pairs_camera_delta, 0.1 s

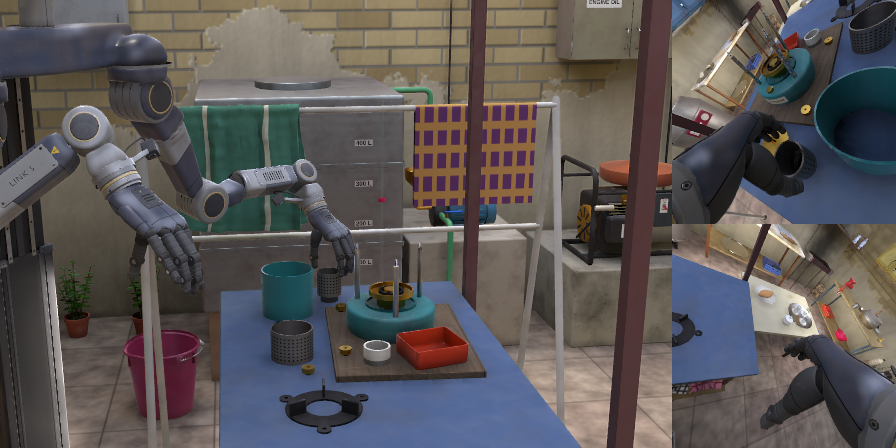R -251 77 1289, 0 97 26, 88 12 -46, 96, tips 15 -12 123, 21 106 124, 4 106 125, -13 107 122, -28 104 102. L -18 105 2138, 0 97 24, -73 -16 67, 77, tips 15 -1 124, 21 -93 125, 4 -92 126, -12 -93 122, -28 -94 107. Base. Camera 735, -1 -97 -26

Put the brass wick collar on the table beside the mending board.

R: position x=+0 y=+0 z=+0 rotation rx=+0.0 ry=+0.0 rz=-0.1 | L: position x=+7 y=-30 z=-20 rotation rx=+0.0 ry=+0.5 rz=+0.2 grip=+5 thumb thumb_x=+0 thumb_y=+4 thumb_z=+0 index index_x=+0 index_y=-4 index_z=+0 middle middle_x=+0 middle_y=-5 middle_z=+0 ring ring_x=+0 ring_y=-4 ring_z=+0 little little_x=+0 little_y=-4 little_z=-2 | base forward=+0 left=+0 turn_left=+0.0
